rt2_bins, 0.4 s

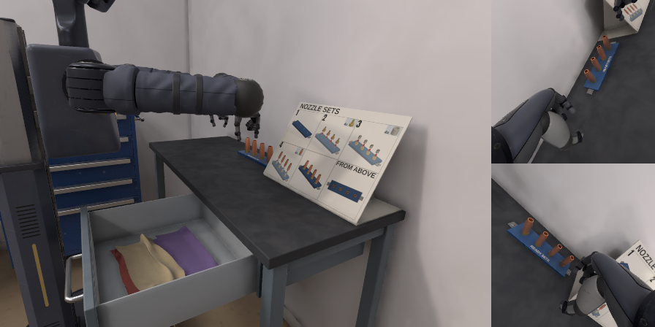R 581 -60 931, 4 -9 -99, 100 1 4, 40, tips 15 9 124, 15 84 125, 6 44 74, -10 40 66, -21 39 60. L 632 274 922, 0 0 -100, -79 61 0, 21, tips 15 -22 124, 15 -72 126, 7 -43 74, -10 -41 66, -22 -39 59. Base. Camera 4 -938 1147, 52 80 -30, 84 -54 3

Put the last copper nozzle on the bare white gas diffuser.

0 78 126 129 145 134 136 149 128 128 128 128 128 128 128 128 128 128 128 128 128 128 128 128 128 128 128 128 128 199 128 128 128 128 128 128 128 128 128 128 128 128 128 128 128 128 128 128
